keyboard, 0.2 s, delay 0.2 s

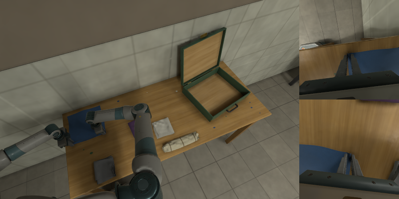R -404 1154 449, 0 100 1, 36 1 -93, 16. L -630 1154 361, 0 100 1, -36 0 93, 15. Base. Camera 1168, -3 84 54, 100 4 0

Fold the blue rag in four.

R> a1 w2 x8 L> a1 w2 x8
